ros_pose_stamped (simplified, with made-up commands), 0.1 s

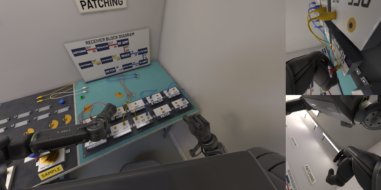R 277 -187 1086, 91 42 8, -24 35 91, 12, tips 14 22 90, 14 57 91, 5 36 63, -8 34 55, -18 33 50. L 461 151 901, 70 42 -57, -51 86 0, 1, tips 14 -29 90, 16 -47 91, 6 -38 53, -9 -36 47, -18 -35 43. Base. Head -8 53. Camera 125 -10 1450, 59 -9 -80, -14 -99 0
right_pose: {position: {x: 0.2771, y: -0.1872, z: 1.0862}, orientation: {x: 0.235, y: 0.636, z: 0.520, w: 0.519}}
right_gripper: {position: 0.0122}
right_thumb: {thumb_x: 0.0141, thumb_y: 0.0219, thumb_z: 0.0904}
right_index: {index_x: 0.0143, index_y: 0.0570, index_z: 0.0913}
right_middle: {middle_x: 0.0053, middle_y: 0.0364, middle_z: 0.0628}
right_ring: {ring_x: -0.0082, ring_y: 0.0338, ring_z: 0.0554}
right_little: {little_x: -0.0180, little_y: 0.0326, little_z: 0.0501}
left_pose: {position: {x: 0.4609, y: 0.1512, z: 0.9008}, orientation: {x: -0.237, y: 0.854, z: 0.122, w: 0.446}}
left_gripper: {position: 0.0007}
left_thumb: {thumb_x: 0.0140, thumb_y: -0.0292, thumb_z: 0.0895}
left_index: {index_x: 0.0155, index_y: -0.0473, index_z: 0.0909}
left_middle: {middle_x: 0.0055, middle_y: -0.0377, middle_z: 0.0527}
left_ring: {ring_x: -0.0085, ring_y: -0.0357, ring_z: 0.0468}
left_little: {little_x: -0.0182, little_y: -0.0347, little_z: 0.0426}
base: {forward: 0.0000, left: 0.0000, turn_left: 0.000}
head: {pan: -0.142, tilt: 0.926}

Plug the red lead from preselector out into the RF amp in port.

right_pose: {position: {x: 0.2770, y: -0.1871, z: 1.0862}, orientation: {x: 0.235, y: 0.636, z: 0.520, w: 0.519}}
right_thumb: {thumb_x: 0.0140, thumb_y: 0.0213, thumb_z: 0.0905}
right_index: {index_x: 0.0142, index_y: 0.0569, index_z: 0.0913}
right_middle: {middle_x: 0.0053, middle_y: 0.0364, middle_z: 0.0632}
right_ring: {ring_x: -0.0083, ring_y: 0.0340, ring_z: 0.0548}
right_little: {little_x: -0.0177, little_y: 0.0326, little_z: 0.0494}
left_pose: {position: {x: 0.4521, y: 0.1477, z: 0.9002}, orientation: {x: -0.236, y: 0.856, z: 0.124, w: 0.442}}
left_gripper: {position: 0.0000}
left_thumb: {thumb_x: 0.0168, thumb_y: -0.0418, thumb_z: 0.0836}
left_index: {index_x: 0.0184, index_y: -0.0344, index_z: 0.0823}
left_middle: {middle_x: 0.0055, middle_y: -0.0369, middle_z: 0.0532}
left_ring: {ring_x: -0.0089, ring_y: -0.0352, ring_z: 0.0473}
left_little: {little_x: -0.0176, little_y: -0.0340, little_z: 0.0435}
